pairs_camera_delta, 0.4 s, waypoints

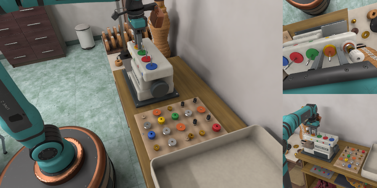R -13 -231 765, 8 74 67, -29 -63 72, 41. Camera 530, -8 -73 -67

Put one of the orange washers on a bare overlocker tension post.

position x=-3 y=-22 z=-20 rotation rx=+0.2 ry=+0.4 rz=+0.3 grip=+1
